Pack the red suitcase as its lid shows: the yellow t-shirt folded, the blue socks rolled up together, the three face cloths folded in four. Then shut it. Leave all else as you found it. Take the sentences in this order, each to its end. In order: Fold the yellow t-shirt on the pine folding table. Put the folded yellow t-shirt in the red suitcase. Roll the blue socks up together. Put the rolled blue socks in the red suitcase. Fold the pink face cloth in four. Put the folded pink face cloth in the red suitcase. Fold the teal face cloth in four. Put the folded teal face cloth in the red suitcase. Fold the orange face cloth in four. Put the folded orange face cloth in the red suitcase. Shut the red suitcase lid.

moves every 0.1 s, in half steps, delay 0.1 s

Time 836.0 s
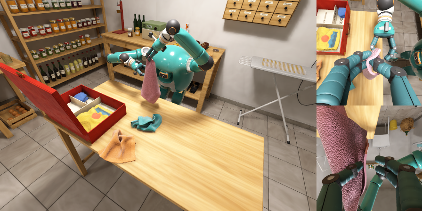C538 R490625494583529453549500587024t500479646i512519647m488520646e398632577 L491585475449581529549500587000t500505645i512497646m488495647e576587470

hold
hold
hold
hold
Rt500506500i500495500m500496500
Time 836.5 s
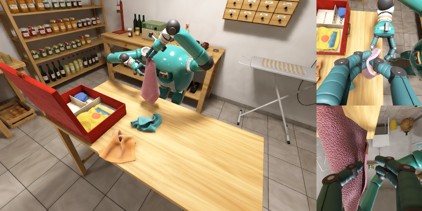C538 R490625494583529453549500587024t500479646i512519647m488520646e398632577 L491585475449581529549500587000t500505645i512497646m488495647e576587470

R503500499
Rt500506500i500495500m500496500
R502500496t500506500i500495500m500496500
R502502496t500506500i500495500m500496500
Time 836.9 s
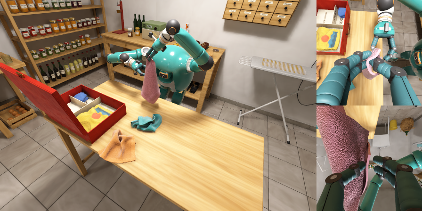C538 R491625494583529453549500587014t500484646i512515647m488516646e399632576 L491585475449581529549500587000t500505645i512497646m488495647e576587470

Rt500506500i500495500m500496500
R503500499t500506500i500495500m500496500
Rt500506500i500495500m500496500
R501500498t500506499i500494499m500495500
